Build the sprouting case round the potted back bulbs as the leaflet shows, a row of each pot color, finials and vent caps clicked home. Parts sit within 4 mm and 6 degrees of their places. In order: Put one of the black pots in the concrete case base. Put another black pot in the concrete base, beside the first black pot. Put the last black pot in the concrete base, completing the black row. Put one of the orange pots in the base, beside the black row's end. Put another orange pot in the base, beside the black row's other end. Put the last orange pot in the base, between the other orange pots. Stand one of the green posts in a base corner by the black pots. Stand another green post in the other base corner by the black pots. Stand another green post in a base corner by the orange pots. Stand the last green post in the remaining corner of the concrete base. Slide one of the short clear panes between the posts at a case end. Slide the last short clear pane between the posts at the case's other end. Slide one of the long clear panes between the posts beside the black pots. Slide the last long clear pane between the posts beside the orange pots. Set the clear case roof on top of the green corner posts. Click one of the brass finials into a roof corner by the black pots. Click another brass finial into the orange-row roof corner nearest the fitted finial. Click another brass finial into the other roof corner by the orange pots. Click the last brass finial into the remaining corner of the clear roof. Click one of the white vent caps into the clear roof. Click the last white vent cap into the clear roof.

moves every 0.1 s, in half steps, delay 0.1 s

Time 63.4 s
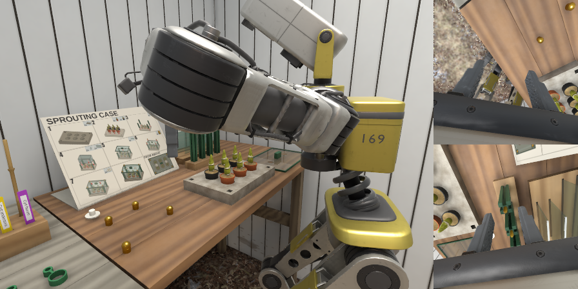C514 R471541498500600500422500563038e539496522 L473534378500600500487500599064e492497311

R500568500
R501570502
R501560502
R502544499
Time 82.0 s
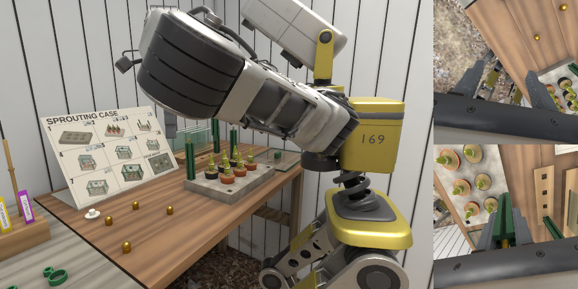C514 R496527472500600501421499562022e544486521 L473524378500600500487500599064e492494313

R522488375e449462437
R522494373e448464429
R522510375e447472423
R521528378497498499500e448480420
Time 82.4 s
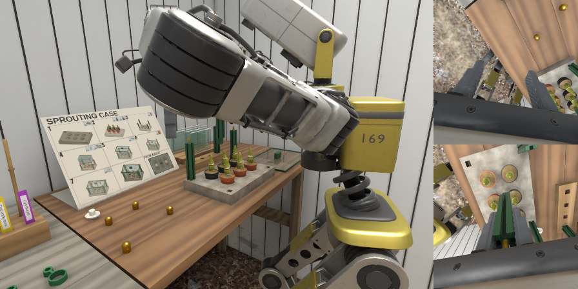C514 R501525448500600501421499562022e535479510 L473524378500600500487500599064e492494313

R519552392e451494425
R516576410
R511594439
R505596465
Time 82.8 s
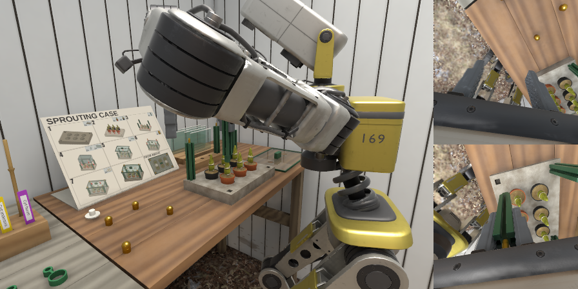C514 R505535425500600501421500561022e525478494 L473524378500600500487500599064e492494313

R501576487
R500548496
R499522498
hold
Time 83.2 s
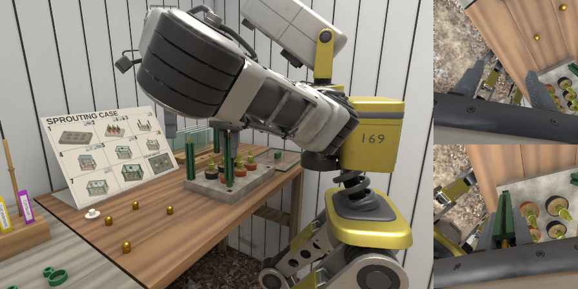C514 R506552420500600500421500561022e519484490 L473524378500600500487500599064e492494313

R498500501
hold
hold
R501502502502500499500
R499506503
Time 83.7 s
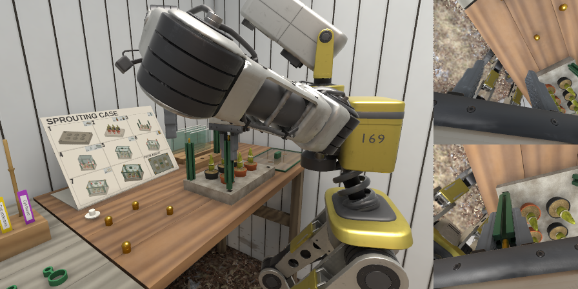C514 R506552421500600500421500561022e519484490 L473524378500600500487500599064e492494313

R499510503
R500510500
R502510499
R500510500
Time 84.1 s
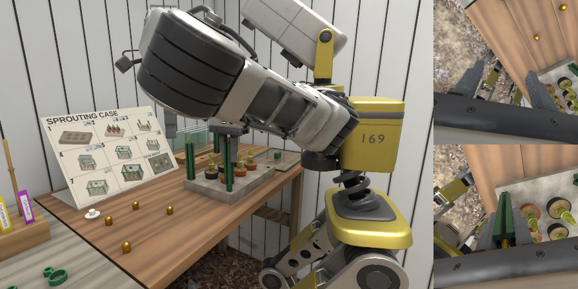C514 R506554421501600500421500561022e518485490 L473524378500600500487500599064e492494313

R500512500
R500512500
R500512500
R500510500
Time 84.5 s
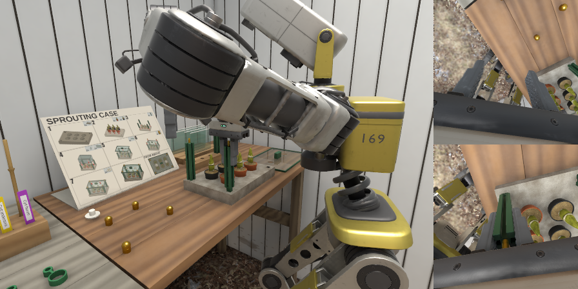C514 R506557421501600500421500561022e518486490 L473524378500600500487500599064e492494313

R500510500
R500510500
R500508500
R500506500
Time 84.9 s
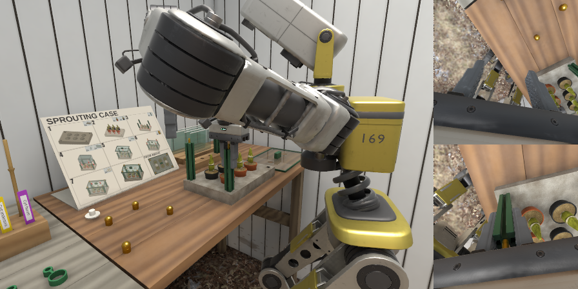C514 R506559421501600500421500561022e517487490 L473524378500600500487500599064e492494313

R500504500
hold
hold
R500502500500500500511
hold
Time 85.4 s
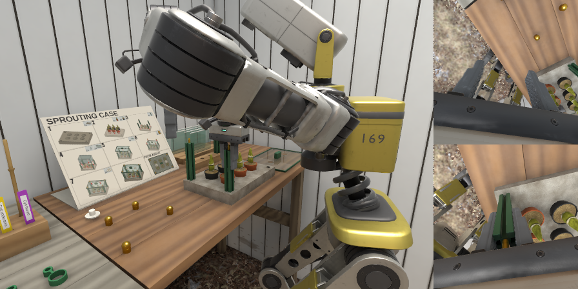C514 R506559421500600500421500561022e517487490 L473524378500600500487500599064e492494313

hold
R500500500
R500492500
R500476500
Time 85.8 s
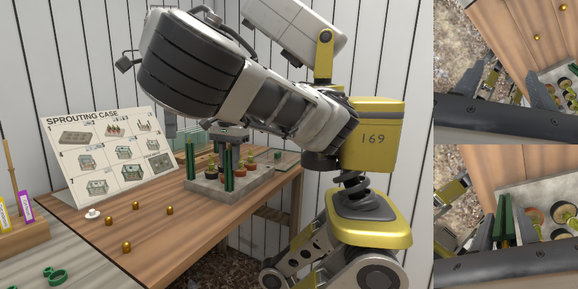C514 R506560421501600500421500561033e517487490 L473524378500600500487500599064e492494313

R500452500
R500426500
R500416500
R499428503
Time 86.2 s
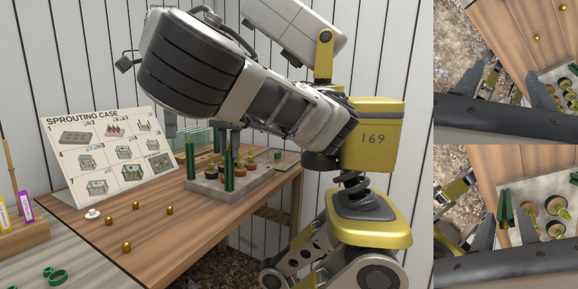C514 R506547421500600500421500561033e519483490 L473524378500600500487500599064e492494313

R498448516499500503500
R498462540493500505500e534488549
R497474573489500509500
R493484601485500511500
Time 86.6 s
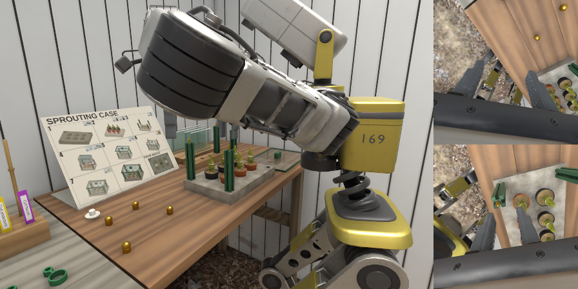C514 R505537427497600497421500561033e524479496 L473524378500600500487500599064e492494313

R493492616483500512500
R494496622483500512500
R493498625484500513500
R493498625484502513500e615558585
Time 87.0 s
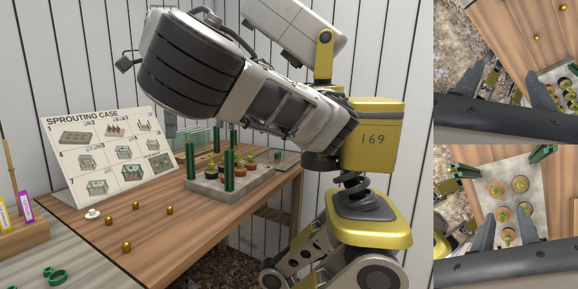C514 R504535451488598484421500561033e541487521 L473524378500600500487500599064e492494313

R495498624484502513500e617556565
R495498624484502513500e615558549
R493500625484502513503e606556533
R493498625485500511500
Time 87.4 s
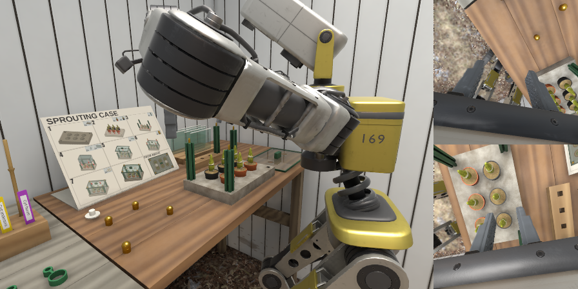C514 R502534482477593471421500562036e572503537 L473524378500600500487500599064e492494313

R493498625485500511500
R493498625484500513500
R495500624484502513500
R495500624484502513500
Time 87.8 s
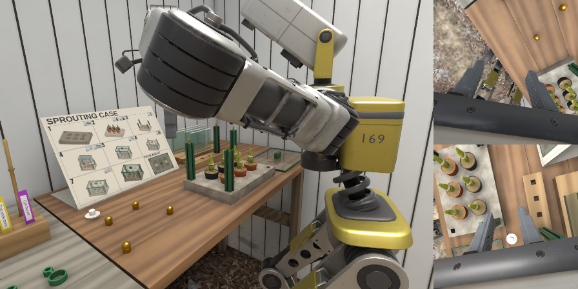C514 R501534505470587461421500562036e584509539 L473524378500600500487500599064e492494313

R492504619486500513503
R494510607486500513500
R495516580490500511500
R495520550494500507500
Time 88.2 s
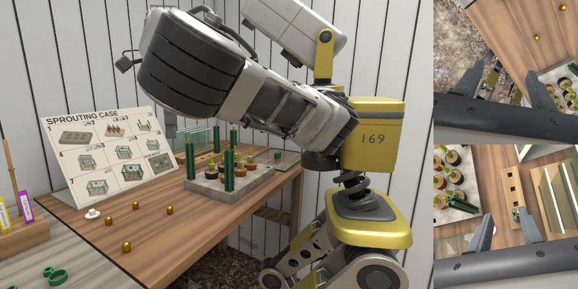C514 R500535529462579451422501562039e588513539 L473524378500600500487500599064e492494313

R497518523497500503500
hold
hold
hold
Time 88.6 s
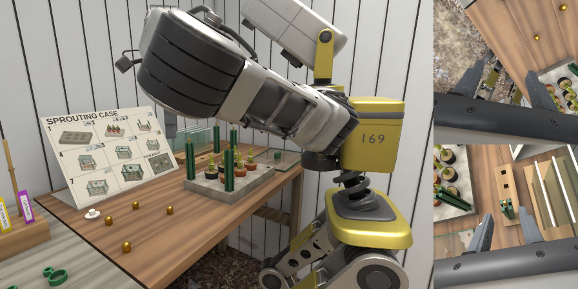C514 R500538534460576450422500562039e588513539 L473524378500600500487500599064e492494313

hold
R496512495500502500500
R492528491
R486554482
R482570477
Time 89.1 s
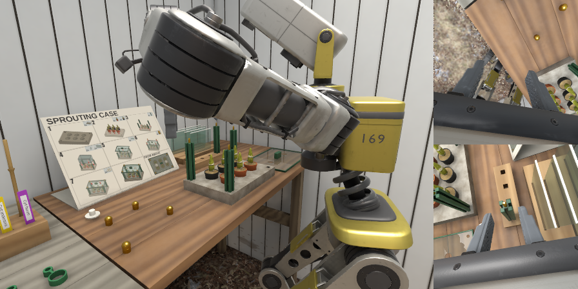C514 R499541533459577450422500563039e588514539 L473524378500600500487500599064e492494313

R481572476
R484562478
R488546483
R492532491
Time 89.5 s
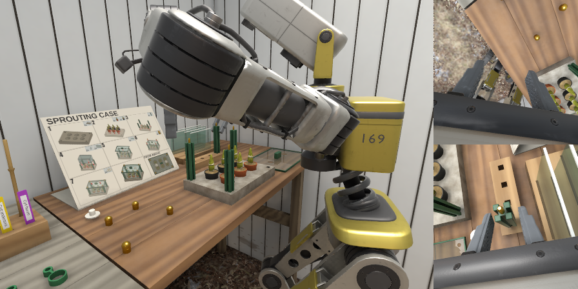C514 R495555528460577450422500563039e588516539 L473524378500600500487500599064e492494313

R496516495
hold
R500500500
R500500500500500500473
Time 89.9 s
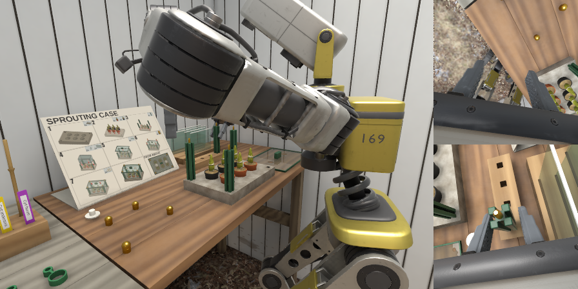C514 R494560527459576450422500563039e587517539 L473524378500600500487500599064e492494313

hold
hold
hold
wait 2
R500486500
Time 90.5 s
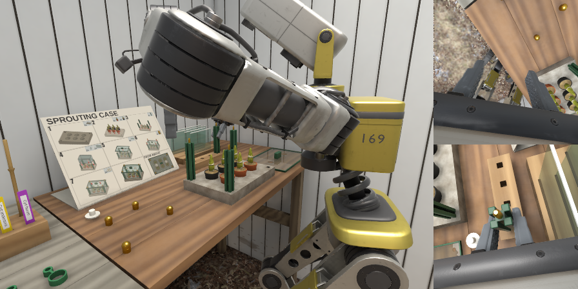C514 R494560527459577450422500563021e587517539 L473524378500600500487500599064e492494313

R500470500e500488500 Le500500500
R502458499500498500500
R509456496500492500500
R532462484500478500500
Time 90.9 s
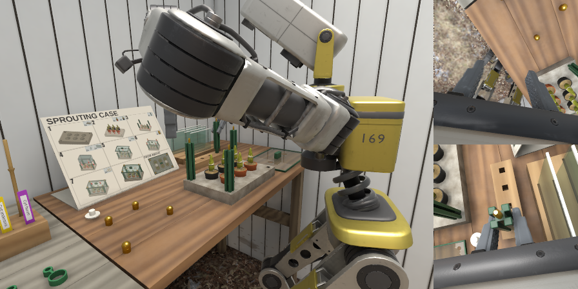C514 R494553527460577449421500562021e587515539 L473524378500600500487500599064e492494313

R558470473500464500500
R587480458500448500500
R606486448500438500500
R614492440499434498500
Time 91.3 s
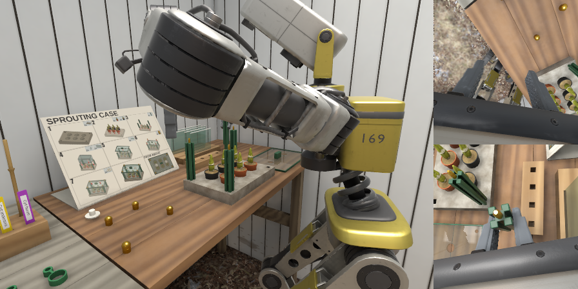C514 R509548520477577440407499536021e591515538 L473524378500600500487500599064e492494313

R611494435499434498500
R600496424497432499500
R587496415499432498500
R570496405499432498500
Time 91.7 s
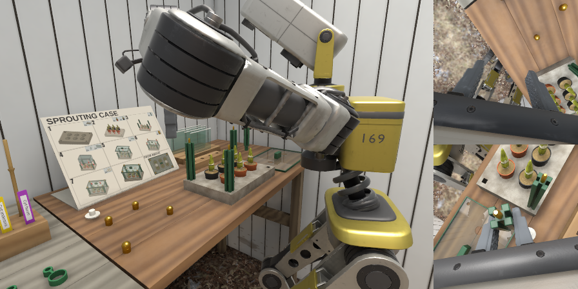C514 R531546505508577436401500488021e598516537 L473524378500600500487500599064e492494313

R558496397499432498500
R547498393499432498500
R540502396500436500500e421482508 Le500502500
R531510410498444501500e419478504
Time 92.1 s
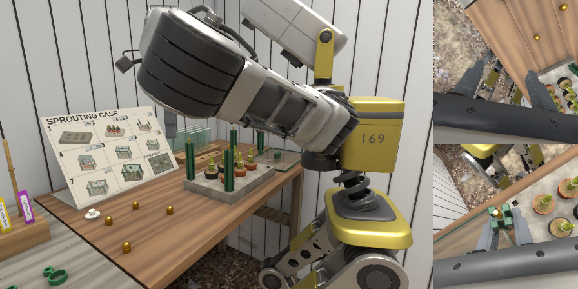C514 R544546480540577450422501437021e586514539 L473524378500600500487500599064e492494313

R523518431498456501500
R515524459497472499500
R507524482497486499500
R502516495500494500500
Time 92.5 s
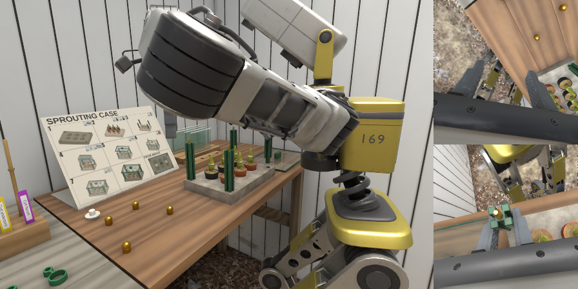C514 R547550471551576460438500421021e575512539 L473524378500600500487500599064e492494313

R499506498
R499500498500500500500
R500500500
hold
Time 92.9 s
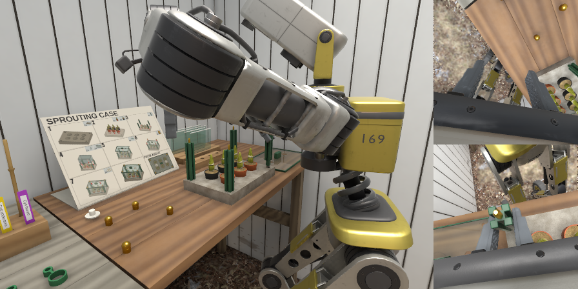C514 R547551470551576461439500421021e574512539 L473524378500600500487500599064e492494313

R498504501
R498506501
R500508500
R500510500
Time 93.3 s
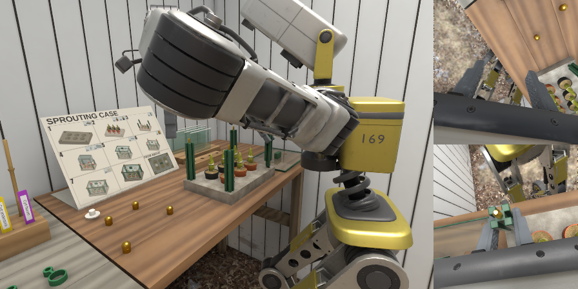C514 R547552471551576461439500421021e574513539 L473524378500600500487500599064e492494313

R500510500
R500510500
R500510500
R500512500
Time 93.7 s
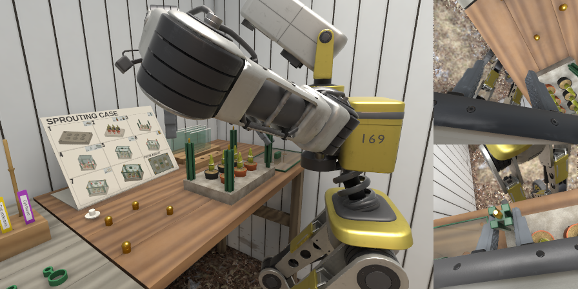C514 R547554471551576461439500421021e574513539 L473524378500600500487500599064e492494313

R500512500
R500510500
R500510500
R500510500
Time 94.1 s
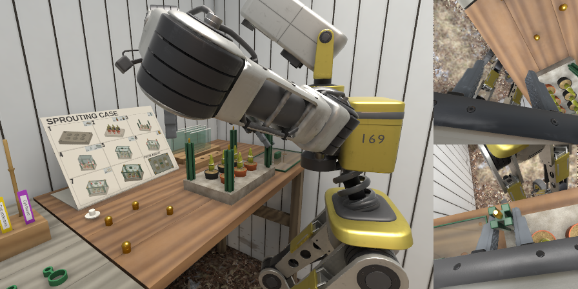C514 R547557471551576461439500421021e574514539 L473524378500600500487500599064e492494313

R500508500
R500506500
hold
hold
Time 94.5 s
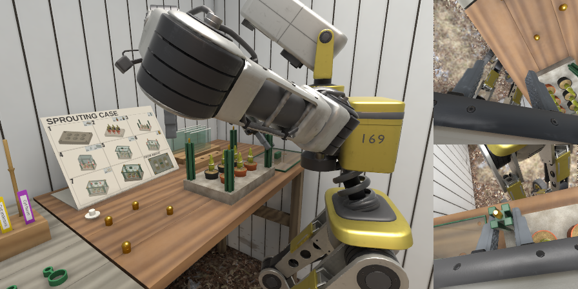C514 R547558471551576461439500421021e574515539 L473524378500600500487500599064e492494313

R500500500500500500512
hold
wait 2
R498498501
R494486502
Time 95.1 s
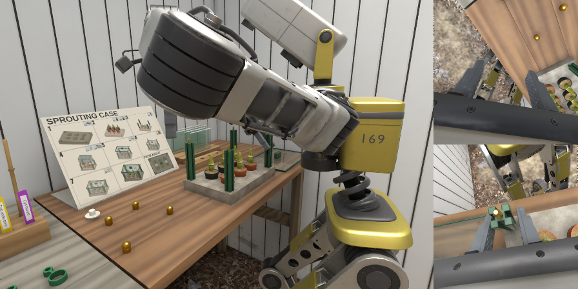C514 R547558471551576461439500421033e574515539 L473524378500600500487500599064e492494313

R490470507
R480442515
R474422520
R474422520
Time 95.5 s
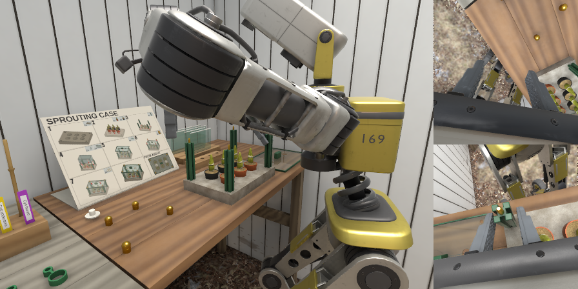C514 R545552472551577461439500421033e573513539 L473524378500600500487500599064e492494313

R477436518500502500500
R476454519503510503500e499480498
R467468525507520506500e512486502
R449484544511534510500e518492501
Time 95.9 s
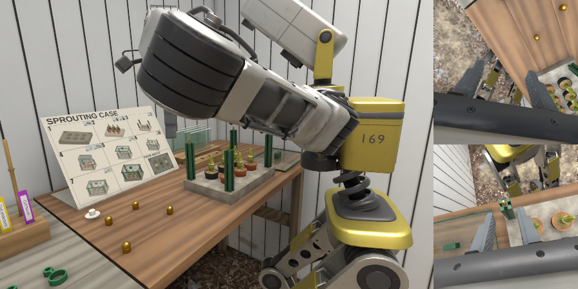C514 R539538477549578460437500423033e571509538 L473524378500600500487500599064e492494313

R427496562514546513500e518496501
R410504578519554514500
R402510586523558512500
R398514592524558511500
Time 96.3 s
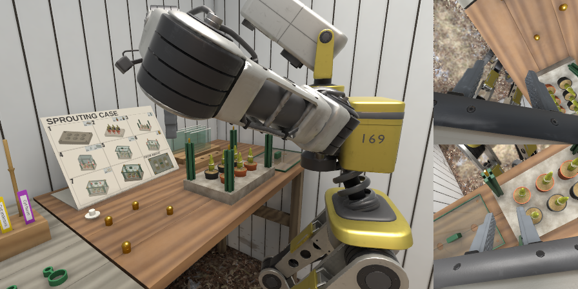C514 R525536489528585456416500446033e574507538 L473524378500600500486500599064e492494313

R397516594526560510497
R397516594527560508500e469486494
R400516595528560503500
R400514597529560501500
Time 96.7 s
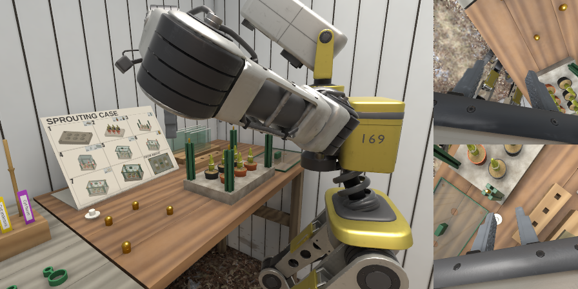C514 R503539509505593465401501487030e569506537 L473524378500600500487500599064e492494313

R402516597530560498495
R406518595528558494500
R411520591527556493500
R423524579525552492500
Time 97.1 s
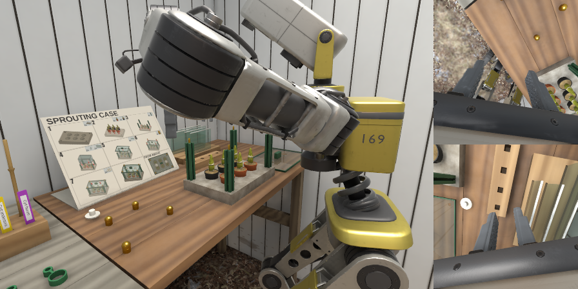C514 R480542532496599486406501535025e550502531 L473524378500600500487500599064e492494313

R440526563518542492500
R463528540513528494500
R481524521509516496500
R492516508506508499500
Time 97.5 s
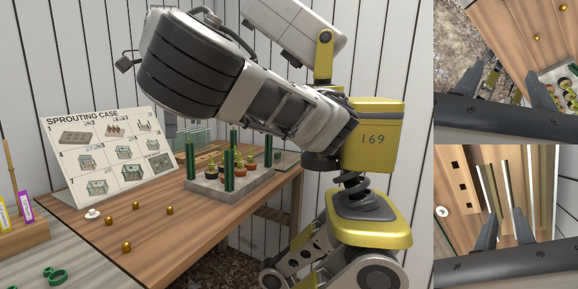C514 R470546543499600498419501558025e539503525 L473524378500600500487500599064e492494313

hold
hold
hold
R500514500
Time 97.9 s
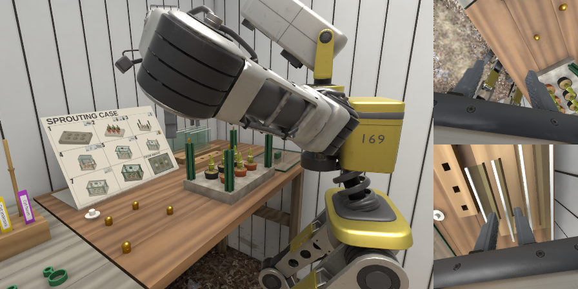C514 R469548544500600500421500561025e538503524 L473524378500600500487500599064e492494313

R499530498
R499548498
R500556500
R501550502
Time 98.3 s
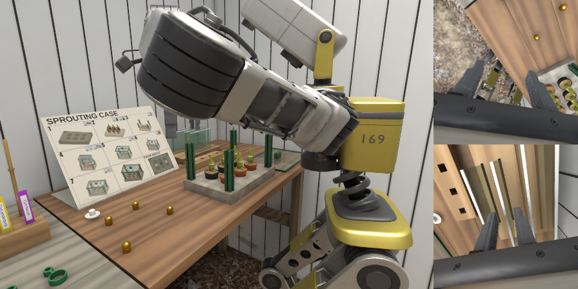C514 R469554543500600500421500561025e539506525 L473524378500600500487500599064e492494313

R500534500e499508503
R499518498
hold
hold
